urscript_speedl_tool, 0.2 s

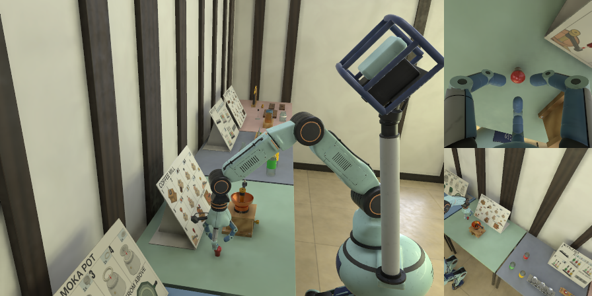R 8 798 1089, 0 100 0, 22 0 98, 44, tips 0 -30 133, 26 15 133, -26 15 133. Base. Camera 855, 1 36 93, 100 -3 0

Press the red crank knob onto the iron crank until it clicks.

speedl(in_tool([0.005, -0.001, 0.106, 0.04, 0.00, 0.00]), a=5)
rq_move(177)
set_thumb([0.000, 0.000, 0.000])
set_index([0.000, 0.000, 0.000])
set_middle([0.000, 0.000, 0.000])
set_base([0.000, 0.000, 0.00])
